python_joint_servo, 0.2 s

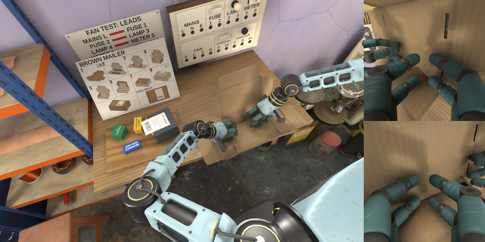R joints 86 48 -112 103 -80 40 142, 463 -90 804, 8 51 -86, 8 85 51, 12, tips 19 -14 131, 19 14 131, -19 14 131, -19 -14 131. L joints 69 45 -95 96 -65 38 114, 458 25 810, 1 -74 -67, 8 67 -74, 11, tips 19 14 131, 19 -14 131, -19 -14 131, -19 14 131. Torso joints 652. Base. Camera 110 311 1559, 56 -13 -82, -40 -91 -12
right.servo_j([1.505, 0.833, -1.948, 1.800, -1.393, 0.692, 2.480])
right.gripper.move(0.012)
right.move_thumb(0.019, -0.014, 0.131)
right.move_index(0.019, 0.014, 0.131)
right.move_middle(-0.019, 0.014, 0.131)
right.move_ring(-0.019, -0.014, 0.131)
left.servo_j([1.196, 0.779, -1.658, 1.677, -1.134, 0.659, 1.993])
left.gripper.move(0.011)
left.move_thumb(0.019, 0.014, 0.131)
left.move_index(0.019, -0.014, 0.131)
left.move_middle(-0.019, -0.014, 0.131)
left.move_ring(-0.019, 0.014, 0.131)
torso.move(0.652)
base.move(0.000, 0.000, 0.000)

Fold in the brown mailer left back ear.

right.servo_j([1.492, 0.829, -1.956, 1.793, -1.409, 0.672, 2.479])
right.gripper.move(0.028)
right.move_thumb(0.018, -0.030, 0.135)
left.servo_j([1.158, 0.906, -1.606, 1.679, -1.046, 0.744, 1.841])
left.move_ring(-0.019, 0.014, 0.132)
